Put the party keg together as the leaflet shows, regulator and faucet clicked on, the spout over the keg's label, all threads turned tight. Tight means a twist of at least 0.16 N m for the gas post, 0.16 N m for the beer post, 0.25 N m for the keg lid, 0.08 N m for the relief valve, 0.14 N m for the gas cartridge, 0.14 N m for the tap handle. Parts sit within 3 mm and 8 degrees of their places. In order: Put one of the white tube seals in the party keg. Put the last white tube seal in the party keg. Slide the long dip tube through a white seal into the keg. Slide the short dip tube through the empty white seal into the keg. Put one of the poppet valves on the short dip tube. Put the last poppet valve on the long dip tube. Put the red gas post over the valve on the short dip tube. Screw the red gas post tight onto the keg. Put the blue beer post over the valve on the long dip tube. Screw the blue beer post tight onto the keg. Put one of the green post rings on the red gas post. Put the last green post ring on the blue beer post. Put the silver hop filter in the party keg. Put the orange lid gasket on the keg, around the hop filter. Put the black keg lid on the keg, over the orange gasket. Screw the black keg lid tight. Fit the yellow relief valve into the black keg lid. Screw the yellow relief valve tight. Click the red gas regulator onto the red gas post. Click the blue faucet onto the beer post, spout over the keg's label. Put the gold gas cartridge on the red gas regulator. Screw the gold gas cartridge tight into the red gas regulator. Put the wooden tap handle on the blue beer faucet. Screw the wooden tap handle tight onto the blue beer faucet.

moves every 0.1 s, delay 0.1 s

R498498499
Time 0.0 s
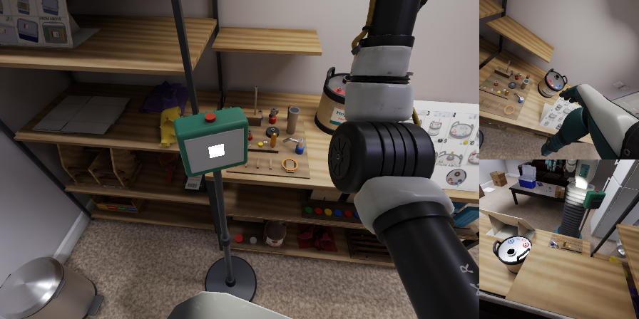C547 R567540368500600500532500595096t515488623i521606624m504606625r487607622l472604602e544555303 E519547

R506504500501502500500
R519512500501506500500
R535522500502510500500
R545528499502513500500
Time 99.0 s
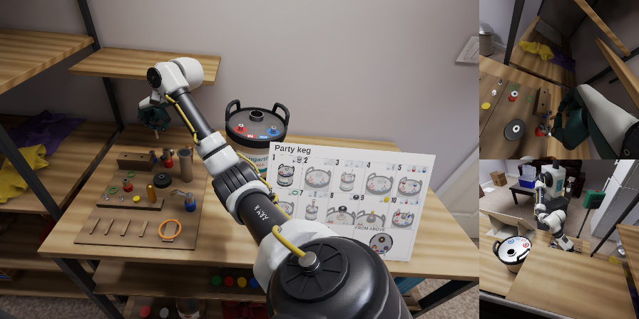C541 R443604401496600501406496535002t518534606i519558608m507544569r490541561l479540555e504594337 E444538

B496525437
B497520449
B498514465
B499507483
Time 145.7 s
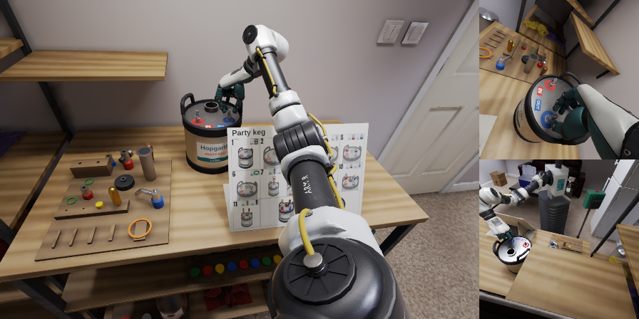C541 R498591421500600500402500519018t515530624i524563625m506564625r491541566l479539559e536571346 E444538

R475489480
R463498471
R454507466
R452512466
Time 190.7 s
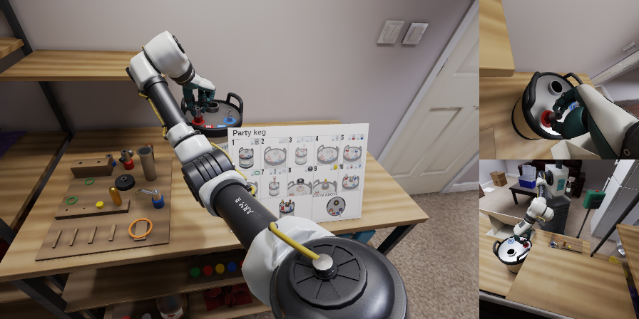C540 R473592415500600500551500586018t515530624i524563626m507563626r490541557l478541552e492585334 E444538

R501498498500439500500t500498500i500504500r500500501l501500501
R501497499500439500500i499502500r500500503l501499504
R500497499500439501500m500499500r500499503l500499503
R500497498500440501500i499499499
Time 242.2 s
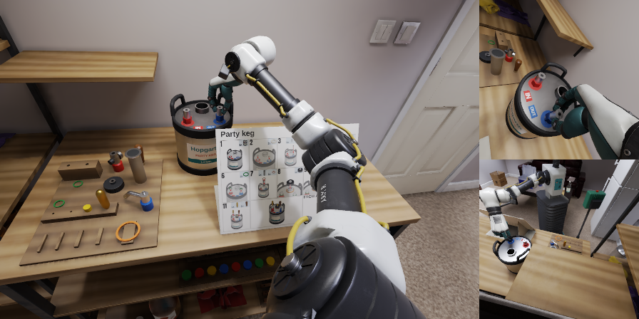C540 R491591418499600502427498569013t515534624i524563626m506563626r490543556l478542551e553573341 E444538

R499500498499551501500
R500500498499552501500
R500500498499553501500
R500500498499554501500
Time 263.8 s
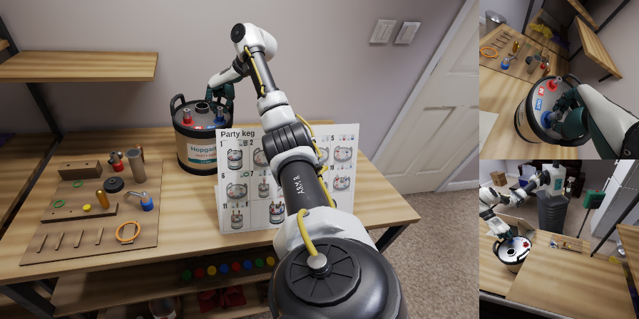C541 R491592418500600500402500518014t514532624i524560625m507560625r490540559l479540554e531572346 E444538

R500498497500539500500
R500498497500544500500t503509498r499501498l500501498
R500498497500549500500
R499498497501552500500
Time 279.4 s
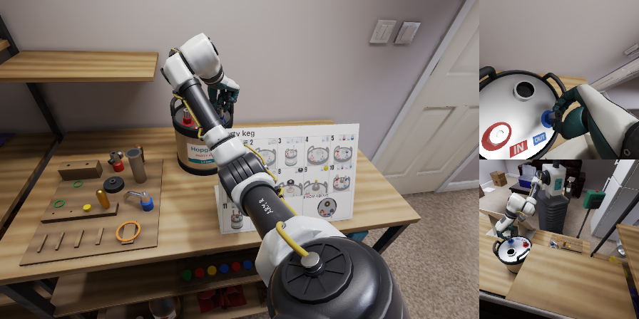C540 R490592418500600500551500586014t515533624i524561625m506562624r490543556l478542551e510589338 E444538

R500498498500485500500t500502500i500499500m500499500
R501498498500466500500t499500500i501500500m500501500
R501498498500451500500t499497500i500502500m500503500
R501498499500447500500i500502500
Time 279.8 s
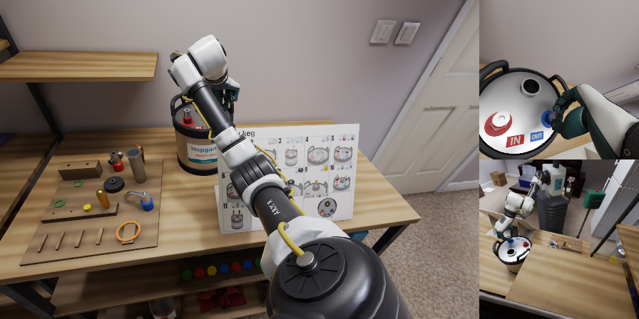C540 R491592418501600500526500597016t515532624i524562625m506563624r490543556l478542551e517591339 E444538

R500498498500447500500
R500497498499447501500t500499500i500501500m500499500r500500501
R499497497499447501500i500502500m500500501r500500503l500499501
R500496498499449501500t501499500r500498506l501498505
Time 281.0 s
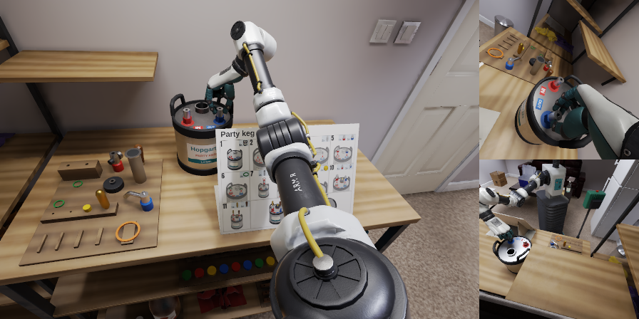C541 R490592418500600499400500503017t515529625i524561625m506561626r490540566l478539559e528570346 E444538

Rt501511497i499497499m500496498
Ri499496499m500495498r500500497l501501497
R500498498501502500500i499495499m500494498r500500497l501500497
R501498498501513499500r500500497
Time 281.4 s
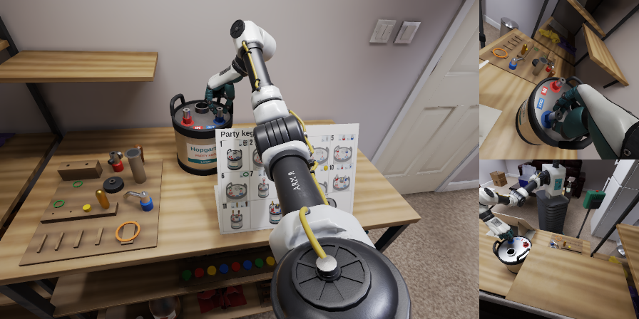C541 R490592418500600500400500502014t515532624i523561625m506560625r490540563l479540557e526569347 E444538

R501497498501525499500r500500497l500500498
R501498497500534500500t501510498r500500497l500500498
R501498497500538501500
R501498497500542500500r500501497l500501498
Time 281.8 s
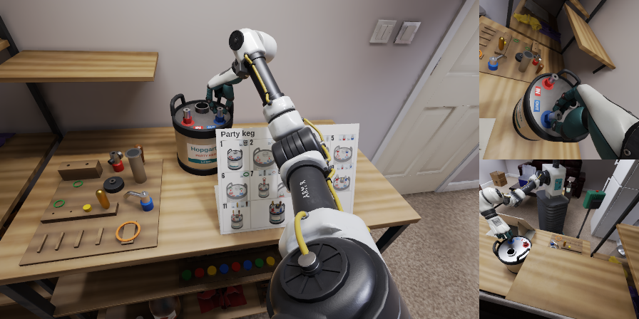C541 R491592418501600500406501534014t514531624i523561625m507560625r490540559l479540554e537575345 E444538

R500498497500546500500
R499498497501550500500
R499498497501553500500m499494497r499501499l500501499
R499498498501555500500
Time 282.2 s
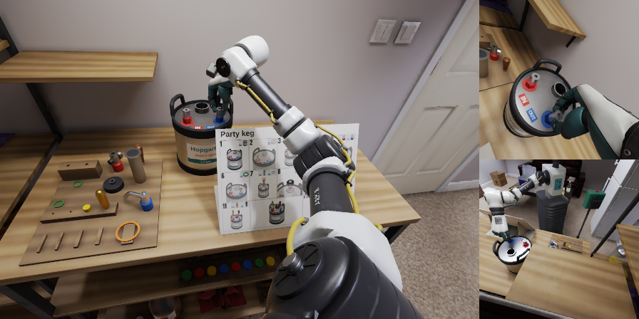C541 R490592418501600500442501582014t514532624i523561625m507561626r490541557l479541552e549577341 E444538

R500498499500556500500
R500498498500556500500t503509497r500502499l500501499
R500498498500557499500
R499498498500554499500
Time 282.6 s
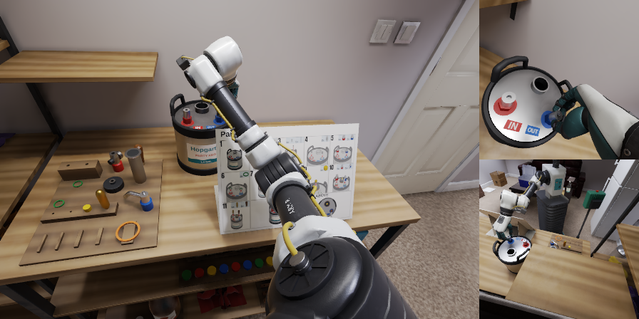C540 R490592418499600500511500599014t514532624i523561625m506560625r490542556l478542551e530589340 E444538

R499498497499537498500
hold
R500498497500504499500
hold
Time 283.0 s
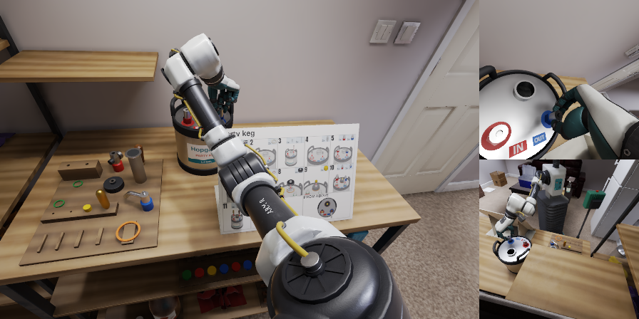C541 R491592418501600499550500587014t514532624i523561625m506560625r490543556l478542551e510589338 E444538

hold
hold
R499498498499479500500t501504499i500497499m500497499
R500498499499458500500t500499500i500499500m500499500
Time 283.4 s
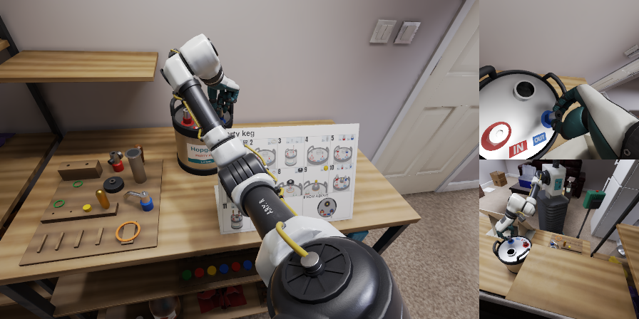C541 R490592418501600500550500587014t515532624i523561625m506561625r490543556l478542551e510590338 E444538

R501498498500444500500t500498500i500502500m500502500
R501497498500444500500t499497500i500504500m500504500
R500497497500444500500t499498500
R499497498499445501500m500502500
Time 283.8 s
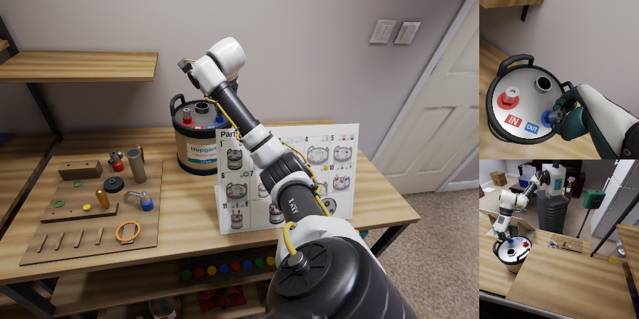C540 R490592418502600500482500598019t515529624i524564625m506563625r490543556l478542551e533589340 E444538

R499497498499446501500i500502500m500502500r500499502l500500502
R500496499499448501500i500501500r500497504l501498505
R501497500500450501500t501501500i500499500m501499500r500498506
R501497501500455502500t501505500i500495500m501495500r500498508l501497507
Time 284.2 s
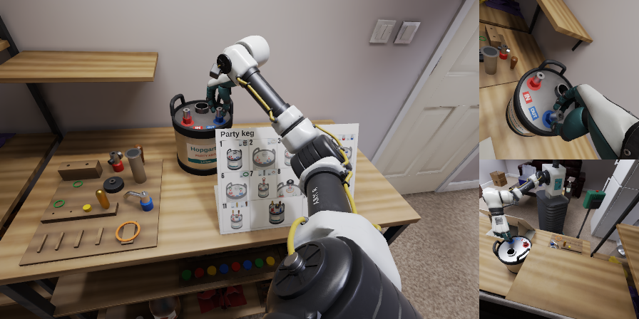C540 R490592418502600500423502564022t514528624i524566625m506566625r490541559l478541554e548577342 E444538

R500498500500459501500i500495500
R500498499500463501500t500504500i500495500m500495500r500500504
R500498498500467500500t500502499i500499499m500500499
R500498497501478500500t500507498i499498499m500499499r500501498l500501498
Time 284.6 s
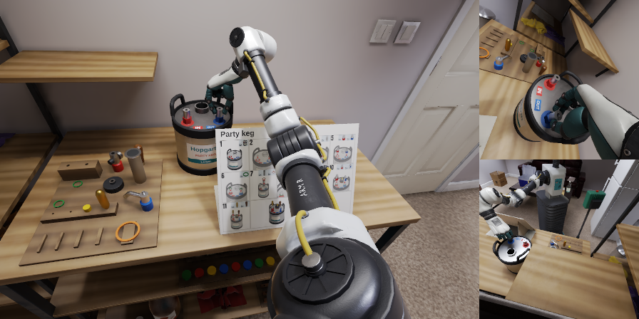C541 R490592418500600500401500516015t516531625i524561626m507561625r490540566l479539560e534574345 E444538

Rt500509497i499496498m500498498r500500497l501500497
R501498497501497499500l501500497
Rt499510497m499496499r500500497l501501497
R500498497500500500500t499508498m499497499r500500497l501500497
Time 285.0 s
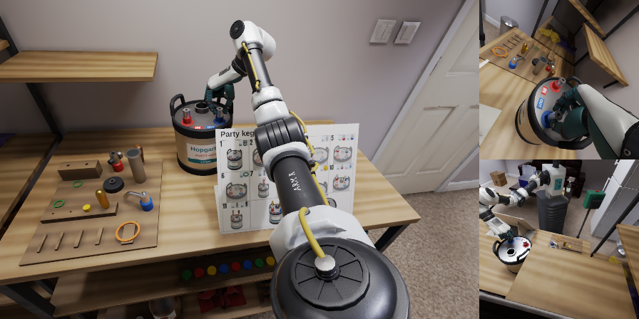C541 R490592418501600500400501501015t516531624i523561625m507561624r490540563l479539557e526570347 E444538

Rl500500498
Rm500498499r500500497l500500498
R500498498t499507498l500500498
Ri500498500m500499500r500501498l500501498
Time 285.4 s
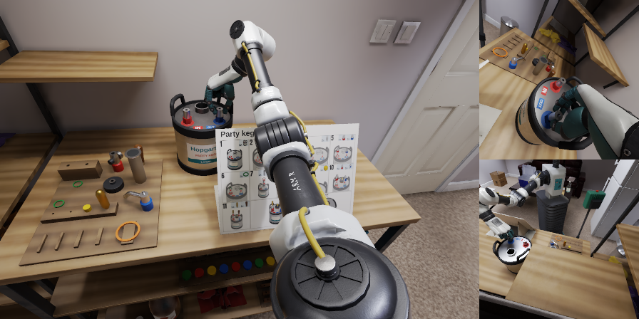C541 R490592418500600500400500501014t516531624i523561625m506560624r490540559l479540554e526570347 E444538

hold
Rl500501499
R500498498500508500500t499509498i499496499m500497499r499501499l500501499
R501498498500520500500
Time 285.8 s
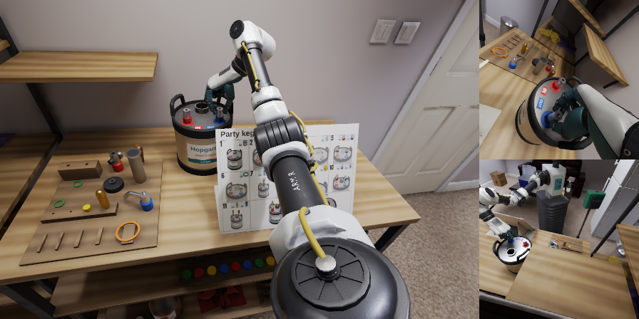C541 R490592418500600500400500502015t516531624i524561625m506560625r490541558l479541552e526569347 E444538

R501498498501531499500r500501499l500501499
R501498497501536500500t499510497r500501499
R500498497500541500500
R499498497500544501500t501509498r500501499
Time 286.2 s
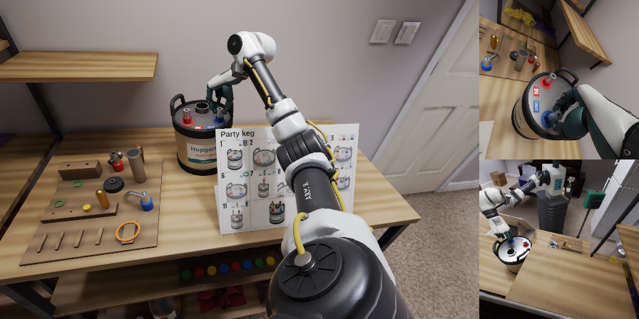C540 R490592418502600501409501541013t513532624i523560625m506561625r490542557l478542551e540576344 E444538

R499498498500548500500t503508498m500496498
R499498498501553500500
R499498498500556500500
R499499499500557500500
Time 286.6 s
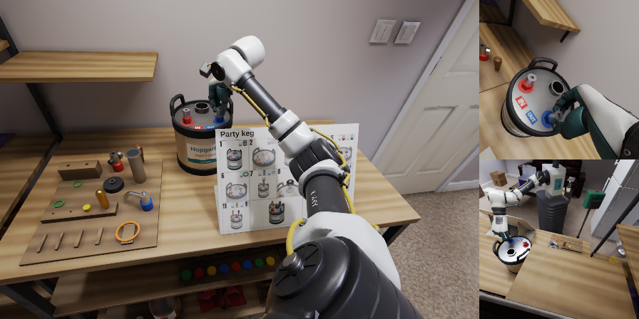C541 R490592418502600500452501588014t513532624i523560625m506561625r490543556l478542551e547579341 E444538

R499498499500557500500
R499499498500557500500
R498499497500556499500t506509498
R500498499500487500500
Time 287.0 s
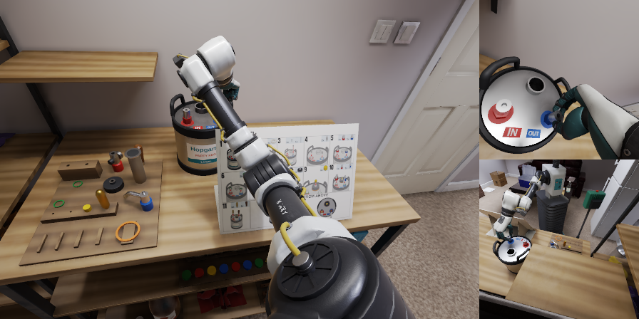C540 R490592418500600500524500597013t511532624i523560625m506560624r490543556l478542551e523590340 E444538

hold
hold
Rt503512497m500499500
Rt500510497
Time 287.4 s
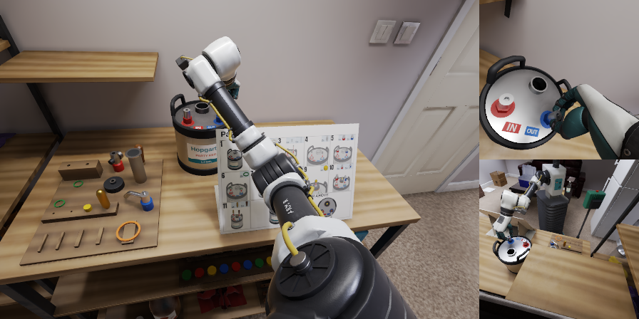C540 R491592419500600500505500600014t517531624i523561625m506559624r490543556l478542551e528590340 E444538

Rt499507498i500497499
Rt500501500i500499500m500499500
Rt501498500i500502500m500501500
Rt501496500i500504500m500504500
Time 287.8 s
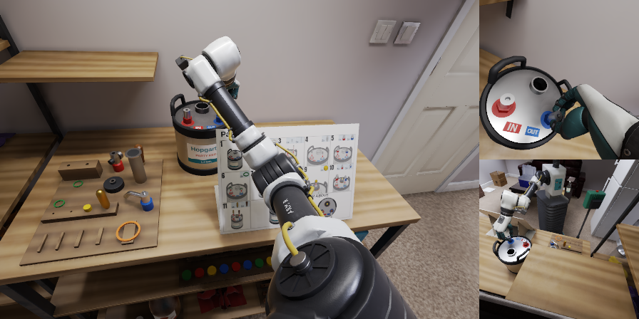C540 R491592419500600500504500600015t516530625i524561625m506559624r490543556l478542551e528590340 E444538

hold
hold
R500498498500497500500t499495500i500506500m500506500r500498502l500499501
R501498498500487500500t499496500i500506500m500506501r500499504l500499503
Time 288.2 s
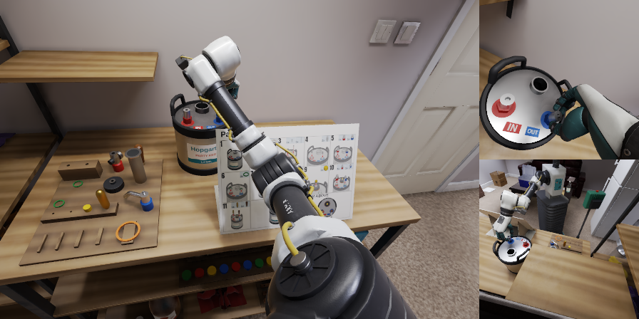C540 R490592418500600500504500600022t517527624i524564625m506563624r490543556l478542551e528590340 E444538

R501499498500480500500t498497500m500506501r500497505
R502503498500484500500r500499506l501499506
R500508497l501499505
R499511497r500500504
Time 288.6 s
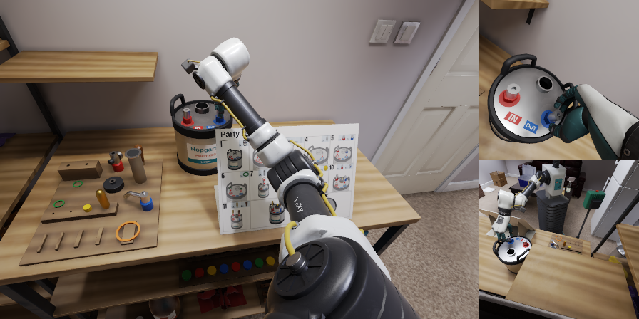C540 R491593418501600500484501599032t515523624i524570625m506570625r490540562l478540556e536587340 E444538

R499509498500500500500l500499502
Rr500500502
hold
R501498498
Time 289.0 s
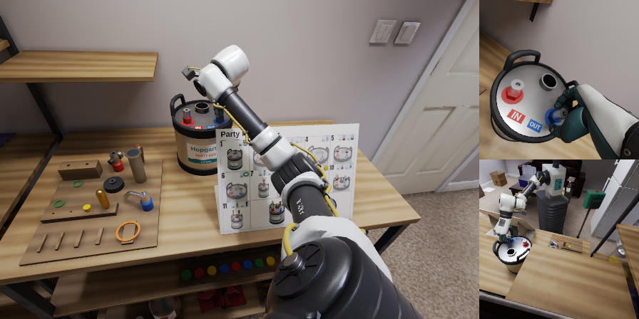C541 R490597418500600499484501599032t515523624i524570625m506570625r490540565l478539559e539588339 E444538

hold
hold
R500498499500497500500
R500498498500493500500
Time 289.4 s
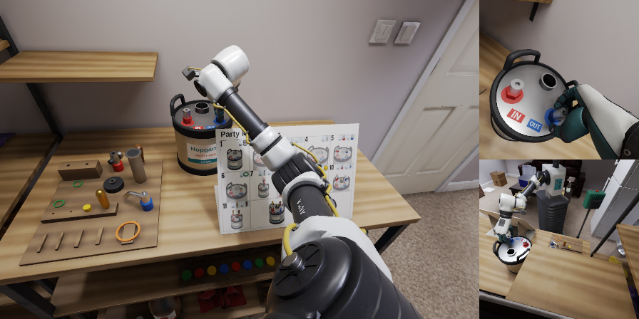C540 R490597418500600499484501599032t515523624i524570625m506570625r490540566l478539559e539588339 E444538

R501498498500493500500
hold
hold
hold
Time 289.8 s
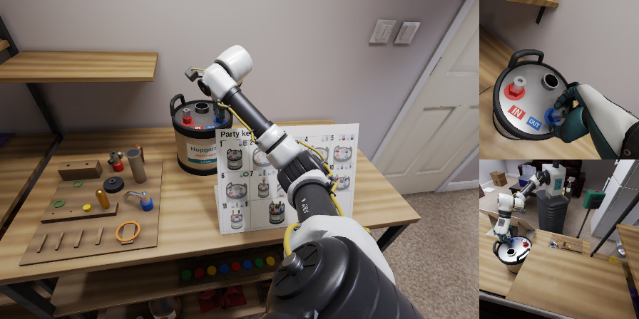C540 R491597418501600499477501597032t515523624i524570625m506570625r490540566l478539559e542586340 E444538

hold
hold
R501498499
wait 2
R500498499
hold
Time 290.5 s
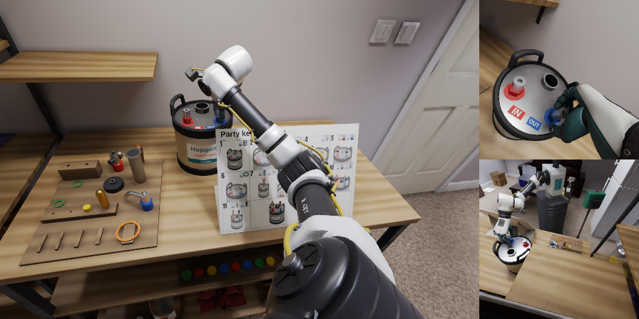C540 R491597418501600499477501597032t515523624i524570625m506570625r490540566l478539559e542586340 E444538

hold
Rt500505500i500496500m500495500
hold
Rt500505500i500496500m500495500
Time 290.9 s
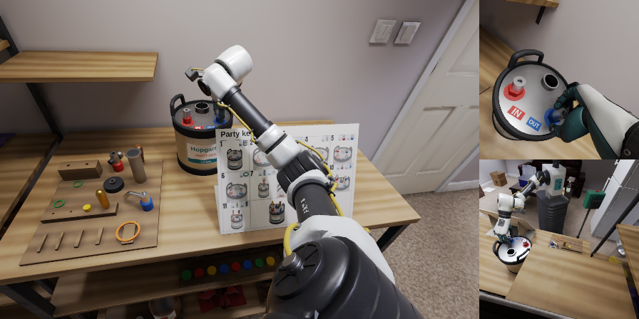C540 R491597418501600499477501597028t515525625i524568625m506568625r490540566l478539559e542586340 E444538

Rt500502500i500495500m500496500
Rt500503499i500499500m500499500
Rt501510497i499497499m500497498r500500498l501501499
Rt501516495i499495498m500494497r500500497l501500497
Rt501513497m500496498
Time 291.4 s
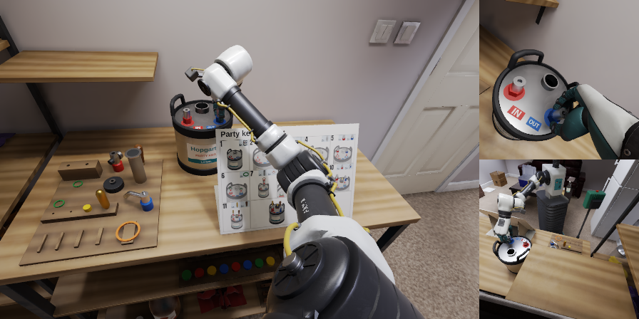C540 R491597418501600499477501597021t515528624i523565625m506564625r490540565l479539559e542586340 E444538

R500498499501502500500t502514496m500495498r500500497l501500497
R500497499501509500500t502514496i499494498r500500497
R500498499500516500500t502516495m500494498l500500498
R500498499500521500500t503518495i499492498m500493498r500500497l500500498
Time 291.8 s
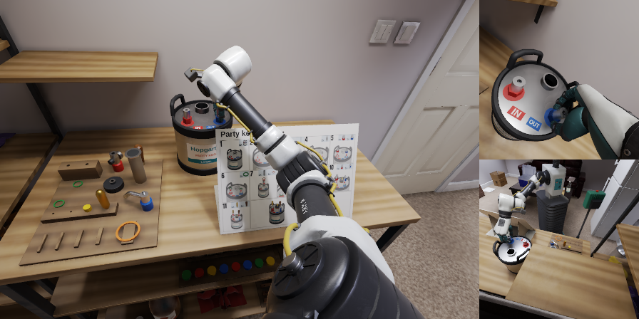C540 R491597418501600500481500598020t514529624i524564625m506563624r490540562l479539555e541587340 E444538

R500497499500522500500t504521494i499492498m500492497l500500498
R500497499500522500500t505521493r500501497l500501498
R501498499500522500500t507521493l500501498
R501498499501522499500
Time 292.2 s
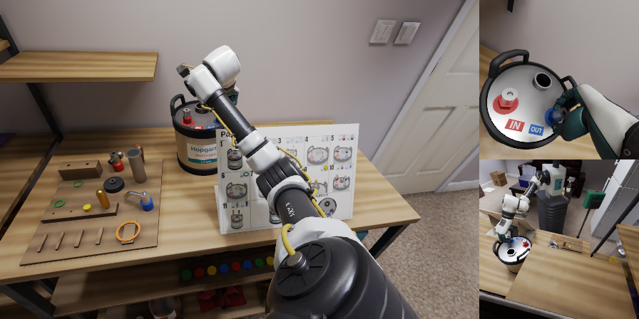C540 R491597418500600499508501600019t512529624i524563625m506563625r491540559l479540553e530592339 E444538

R501498499501520499500m499491496r499501499l500501499
R501498499500516499500
R501498499500512500500t510521493m499490496r499501499l500501499
R502497499500509500500
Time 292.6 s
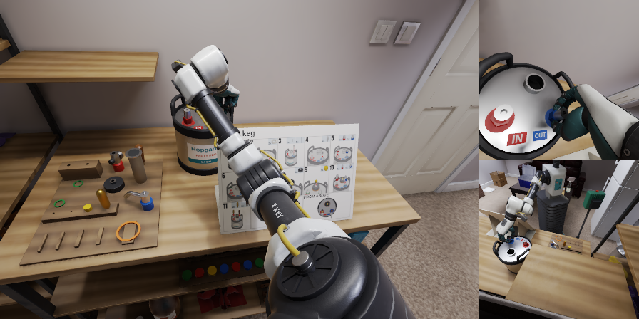C540 R491597418500600500532500595018t514530624i524563625m506564625r490541557l479541551e519593338 E444538

R502497499500508500500
R502497498500508499500t505519494r500502499
R502497498500507499500
hold
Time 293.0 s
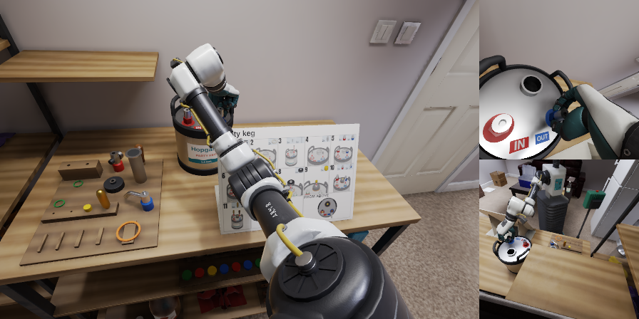C540 R490597418500600499541500591017t515530624i524562624m506564625r490542556l478541551e515592338 E444538

R503497498500503500500
R501498498500499500500
hold
hold
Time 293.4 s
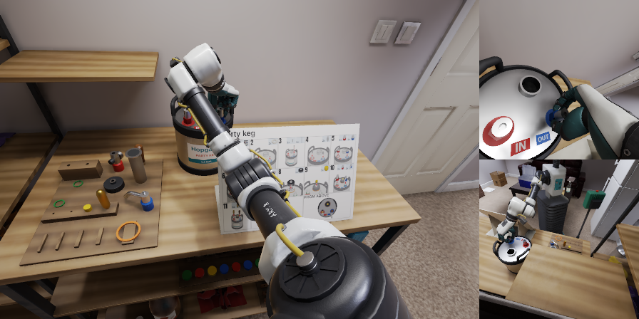C541 R490597418501600499543500590017t515531624i524562624m506565625r490543556l478541551e514592338 E444538

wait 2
Rt502510497i499497499m500494498
Rt501500500i500500501m500499500
Rt500498500i500502500m500502500
Rt500496500i500504500m500504500
R501498498t500496500i500504500m500504500
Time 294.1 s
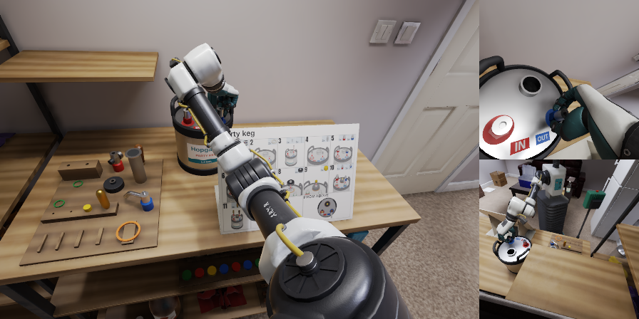C540 R490597418501600499543500590021t515529624i524564625m506566625r490543556l478541551e514592338 E444538

Ri500503500
Ri500502500
Rt500499500r500499501l500500501
Rt500498500i500502500r500498503l500499503
Rr500496505l501497504
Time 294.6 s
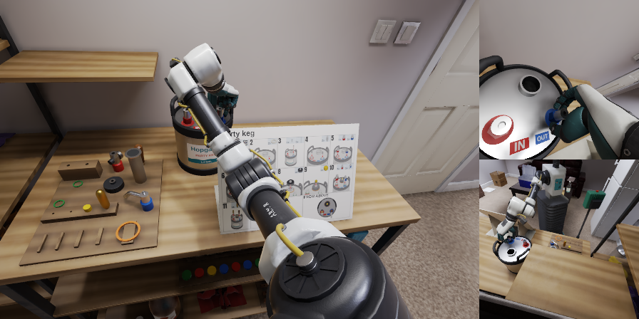C540 R490597418501600499543500590028t515525624i524568625m506570625r490543556l478541551e514592338 E444538

Ri500502500r500498506l501498505
Rl500499503
Rr500499503l500500502
R500498498500498500500r500500502l500500502
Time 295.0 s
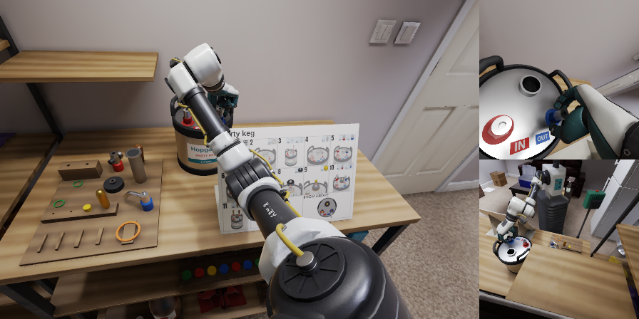C540 R490597418501600499543500590031t515524624i524570625m506570625r490540563l478539556e514592338 E444538

R501498498500489500500r500500502
R502498498500480500500r500500502l501500502
R502497498501482501500r500500502l501500502
hold
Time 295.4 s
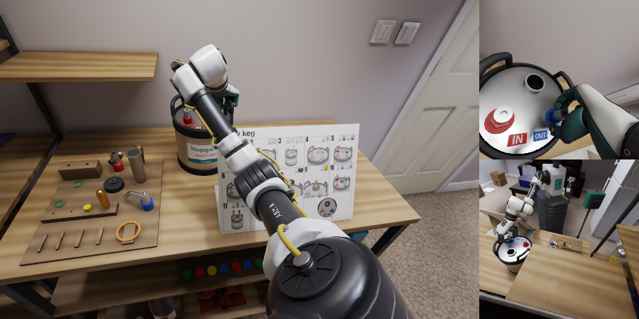C540 R491597418501600499528500596031t515524624i524570625m506570625r490540565l479539558e519593338 E444538

hold
hold
R500498499500500500500
Rt500504501i499496501m500495500
